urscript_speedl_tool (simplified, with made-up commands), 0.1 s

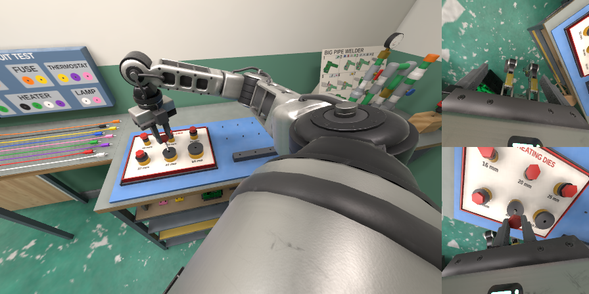R -188 325 360, 0 100 0, 67 0 74, 24. L -338 158 2, 0 100 0, 60 0 80, 110. Base. Head -53 46. Camera 1215, 0 72 70, 100 0 0

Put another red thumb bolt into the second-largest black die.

right: speedl(in_tool([-0.003, 0.003, 0.010, 0.00, 0.00, 0.00]), a=5)
right: rq_move(253)
left: speedl(in_tool([0.000, 0.000, 0.000, 0.00, 0.00, 0.00]), a=5)
left: rq_move(0)
set_base([0.000, 0.000, 0.00])
set_head([0.00, 0.00])
